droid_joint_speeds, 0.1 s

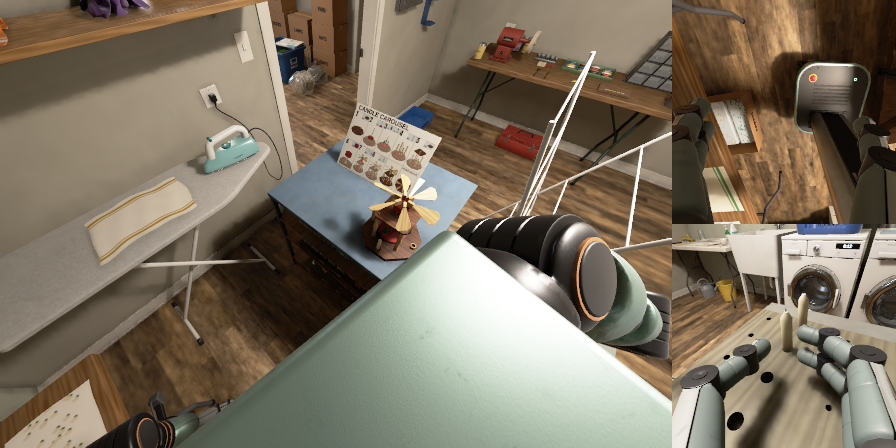R joints -51 41 65 1 -79 -115, -194 -701 868, -73 -62 -28, -64 76 0, 24, tips 0 -21 146, 12 20 147, -12 20 146. L joints -35 5 138 2 -102 92, 224 255 925, 1 4 -100, -3 -100 -4, 126, tips 0 75 145, 12 -74 147, -12 -74 147. Torso joints 847. Base. Camera 107 -45 1598, 45 -35 -82, -61 -79 0

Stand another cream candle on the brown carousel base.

[0.09, -0.06, -0.28, -0.07, 0.21, -0.03, 0.81, 0.000, 0.000, 0.000, 0.000, 0.000, 0.000, 0.000, 0.000, 0.000, 0.00, 0.00, 0.00, 0.00, 0.00, 0.00, 0.00, 0.000, 0.000, 0.000, 0.000, 0.000, 0.000, 0.000, 0.000, 0.000, 0.000, 0.000, 0.000, 0.00]
